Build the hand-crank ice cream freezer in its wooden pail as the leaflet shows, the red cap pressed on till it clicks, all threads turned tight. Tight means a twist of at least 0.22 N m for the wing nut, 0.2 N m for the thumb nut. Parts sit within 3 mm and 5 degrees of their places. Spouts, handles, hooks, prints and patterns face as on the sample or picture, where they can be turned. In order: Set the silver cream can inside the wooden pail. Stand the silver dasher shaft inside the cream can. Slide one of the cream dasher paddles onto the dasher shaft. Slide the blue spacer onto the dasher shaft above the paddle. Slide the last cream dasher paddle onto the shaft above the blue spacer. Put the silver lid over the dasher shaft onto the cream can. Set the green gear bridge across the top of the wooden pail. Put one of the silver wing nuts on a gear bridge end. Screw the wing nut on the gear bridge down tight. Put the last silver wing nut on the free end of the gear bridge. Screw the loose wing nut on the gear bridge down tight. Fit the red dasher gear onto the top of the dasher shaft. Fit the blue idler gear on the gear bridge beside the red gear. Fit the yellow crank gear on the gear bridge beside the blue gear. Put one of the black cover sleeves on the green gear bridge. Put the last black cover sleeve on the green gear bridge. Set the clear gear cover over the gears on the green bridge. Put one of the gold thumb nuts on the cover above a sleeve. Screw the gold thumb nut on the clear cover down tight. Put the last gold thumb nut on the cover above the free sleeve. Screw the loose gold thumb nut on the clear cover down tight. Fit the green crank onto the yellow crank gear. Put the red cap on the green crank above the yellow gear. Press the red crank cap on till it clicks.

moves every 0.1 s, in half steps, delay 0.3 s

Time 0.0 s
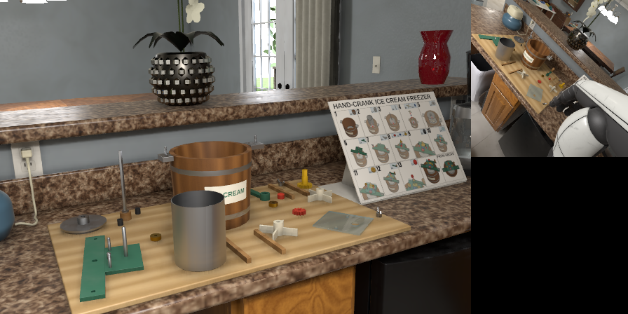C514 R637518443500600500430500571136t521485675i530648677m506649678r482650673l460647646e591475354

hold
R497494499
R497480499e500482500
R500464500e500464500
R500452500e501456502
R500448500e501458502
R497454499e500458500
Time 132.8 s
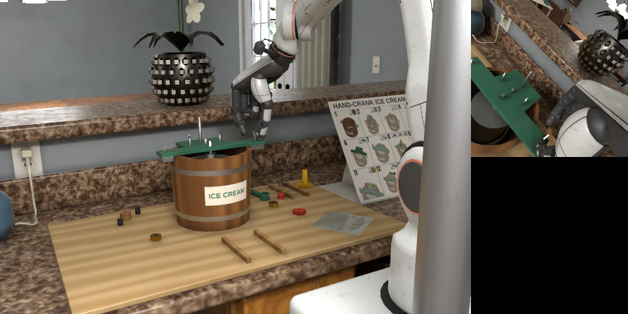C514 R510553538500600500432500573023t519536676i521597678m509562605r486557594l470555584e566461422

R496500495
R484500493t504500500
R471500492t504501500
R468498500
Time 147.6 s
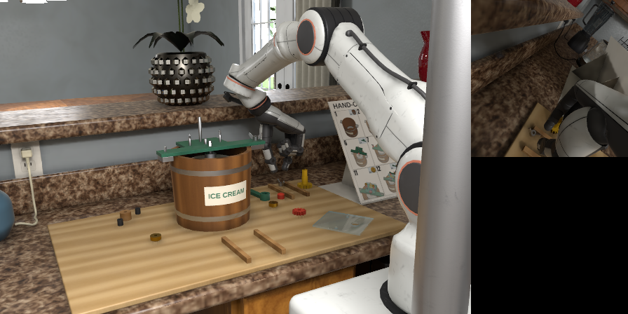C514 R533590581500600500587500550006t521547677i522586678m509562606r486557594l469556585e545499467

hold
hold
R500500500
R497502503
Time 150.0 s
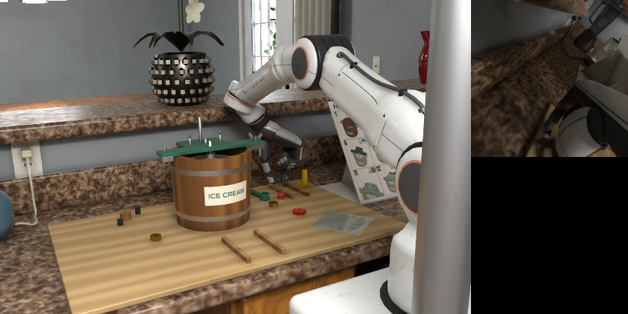C514 R531600587500600500586500550006t521547677i522586678m509562606r486557594l469556585e543509473

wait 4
Rt500506500i500496500
hold
Ri501495500
Rt500505500i501495500
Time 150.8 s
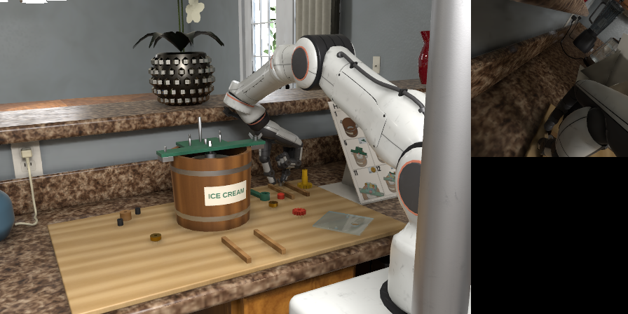C514 R531600587500600500587500550005t521548677i522585678m509562606r486557594l469556585e543509473

Rt500505500i501495500
Ri500495500
Rt500505500i500494500
Rt500503499i500496499m500500499
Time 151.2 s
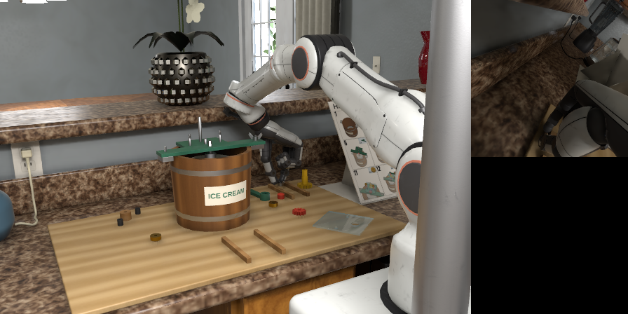C514 R531600587500600500587500550000t521554677i523580678m509562606r486557594l469556585e543509473

Rt501508497i502493497m500500497r500500497l501500497
Rt501512495i502489495m500499495r500500496l501501496
Rt501513495i502488495r500500496
Rt501513496m500500495r500500496l501501496
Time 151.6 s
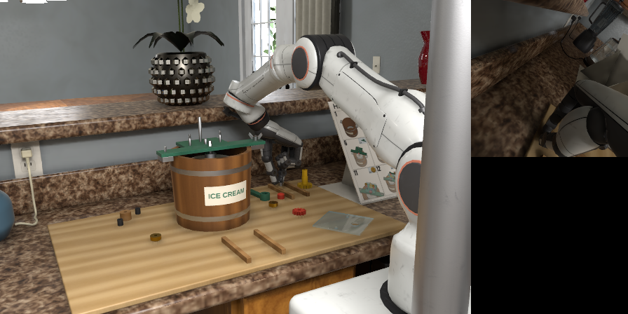C514 R531599587500600500587500550000t521556677i523577679m509562605r486557594l469556585e543509473

Ri502488496m500500495r500500496
Rr500501496l501501497
Rm500500496r500501496l500501497
R501492497m500500496r500501496l500501497
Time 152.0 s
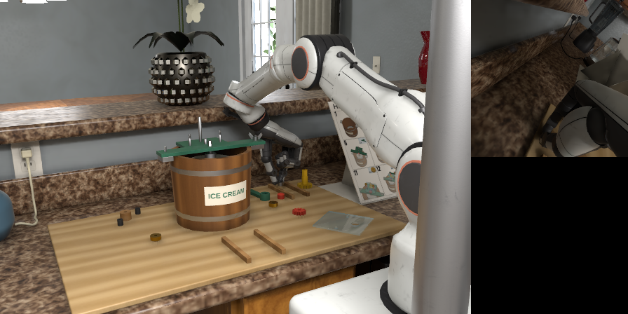C514 R531600587500600500587500550000t521557676i523577678m509562599r486557588l470557579e543509473

R501484497
R499466496m500500496r499501497l500501497
R496448489498498501500
R485434473496492501500m500501497r499502498l500501498
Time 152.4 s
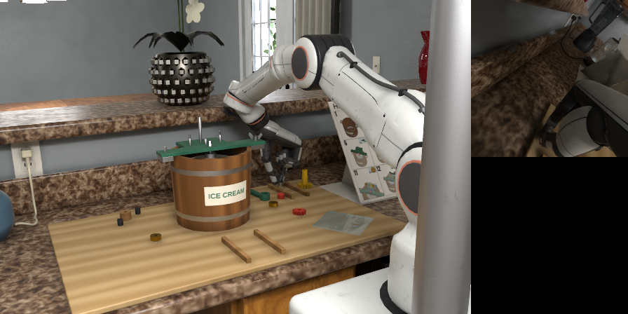C514 R531598587500600500587500550000t521557676i523577678m509562593r486558583l470558575e543508472

R472426455493488503500
R463424443491486504500m500502498r500502498
R462424440490486502500
R461426438490486502500
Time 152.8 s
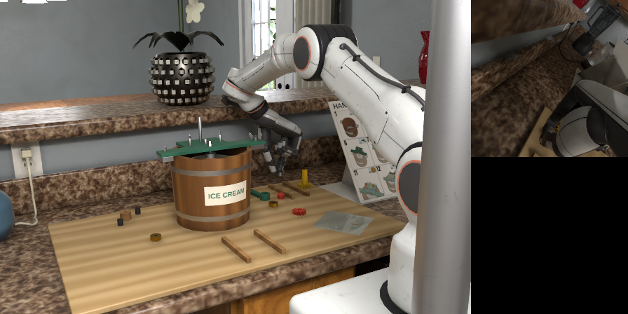C514 R529587583499600498585501553000t521558676i523577678m509563590r486559581l469559573e543499467

R458426437490486502500
R459428439490486502500
R457430437490486502500
R454432436489486500500
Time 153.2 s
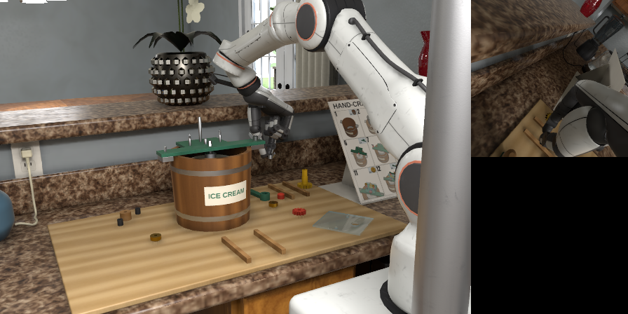C514 R519569568498600491577507563000t521558676i523577678m509564589r486561580l469559573e543487457

R451434435489486500500
R447438435492488501500
R444442434494490500500
R441448431494490500500
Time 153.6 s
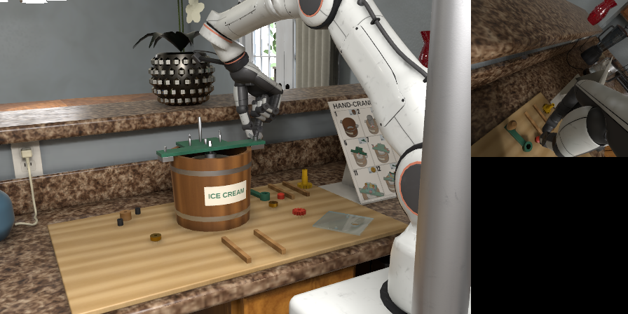C514 R508554554499599485570511570000t521558676i523577678m509564589r486561580l469559573e543480448

R437454430496492500500
R432464430497494499500
R428474429500494500500
R428486431504496500500
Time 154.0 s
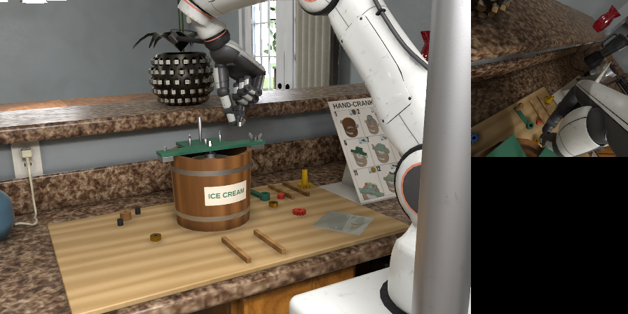C514 R497544542500598482565513574000t521558676i523577678m509564589r486561580l469559573e540475440

R424496431507500502500
R418506433509502501500
R419514439513504501500
R422520448516506502500
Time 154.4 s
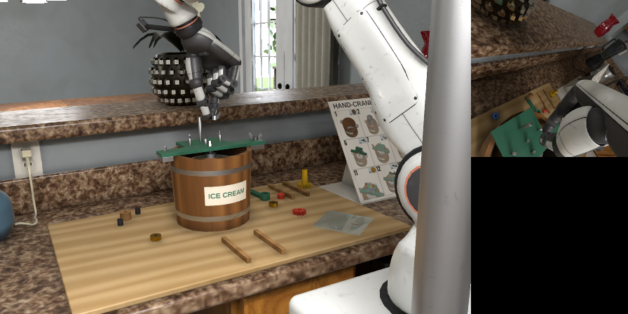C514 R478539525501599486563510577000t521558676i523577678m509564589r486561580l469559573e536474433

R432524458516506502500
R452524469511504502500
R479524484t503512496
R497518497
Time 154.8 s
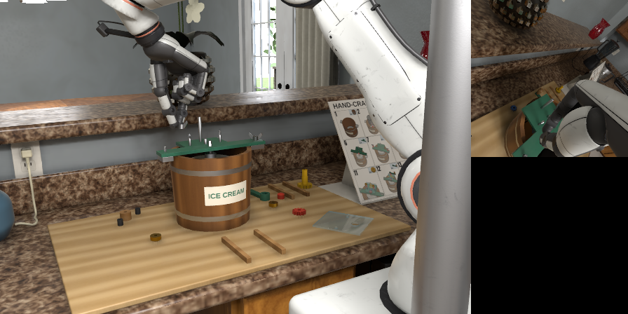C514 R460544514500600498566501575000t521558676i523577678m509564589r486561580l469559573e528476428

hold
R504498499
hold
hold
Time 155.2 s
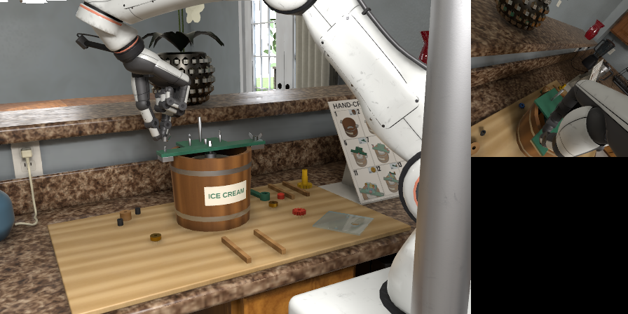C514 R457548512500600500567500574000t521557676i523577678m509564589r486561580l469559573e526477428

R504498499500502500500
hold
R502502499503502497500
R499508498508504493500
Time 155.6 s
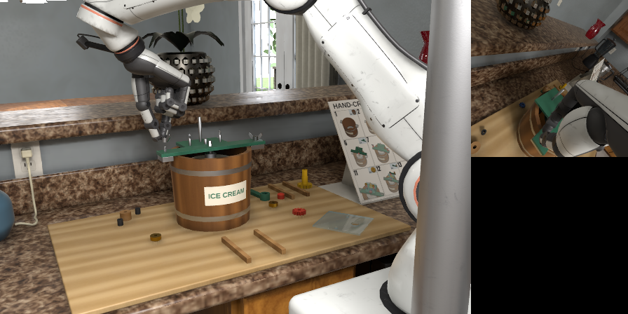C514 R457548512500600500567500574000t521558676i523577678m509564589r486561580l469559573e526477428

R499510498509506490500
R499510498507506491500
R502510499
R504512499
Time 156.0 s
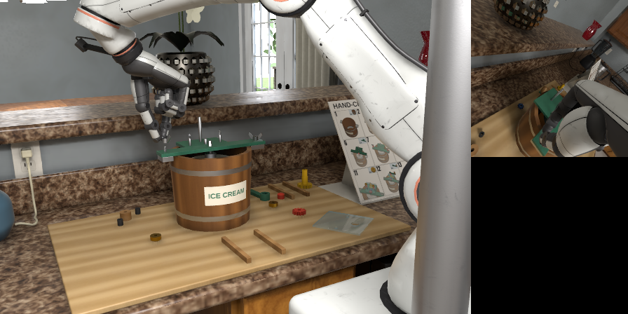C514 R457550512505600504569494572000t521558676i523577678m509564589r486561580l469559573e523479428

R504508499
R504508499
R504508499
hold
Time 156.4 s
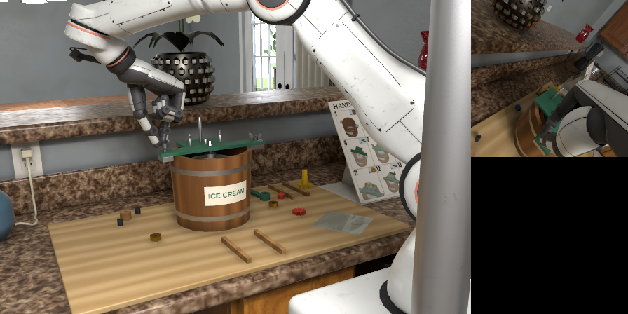C514 R457552512507600506570491571000t521558676i523577678m509564589r486561580l469559573e522480428

R502498499
hold
hold
hold
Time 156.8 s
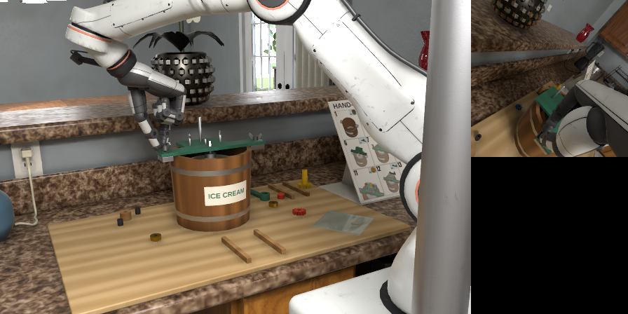C514 R457553512507600506570491571000t521558676i523577678m509564589r486561579l469559573e521480428

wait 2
Rt502507498i501493498
Rt500501500i500499500
Rt500499500i500501500
Rt500498500i500501500
Rt501498500i500502500
Rt501497500i500502500
Rt500492500i499508499m500500503r500498503l500499502
Rt500487500i498514500m500498510r500497509l500499505
Rt500483500i498516500m500499507r500499507l500498506
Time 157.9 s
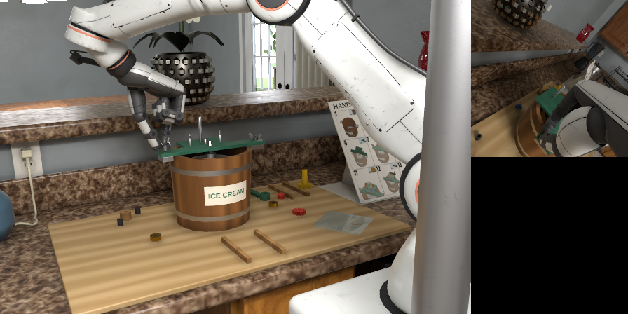C514 R456553512507600506570491571000t521554677i523580679m509564589r486560580l469559573e521481428

Ri499511500m499498509r500499504
Rm499499507r500500503l501497505
Rm500498506
R504498500m500500503r500500503l501498504
